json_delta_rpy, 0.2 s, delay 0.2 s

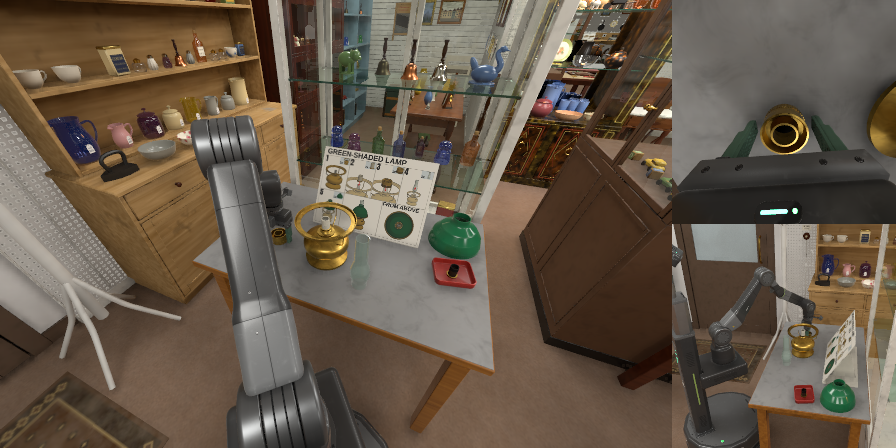R 650 -88 18, 0 0 -100, -67 -74 0, 78. Camera -87 -31 644, 73 -28 -62, -36 -93 0

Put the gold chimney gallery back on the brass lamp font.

{"arm": {"grip": 0.42}}
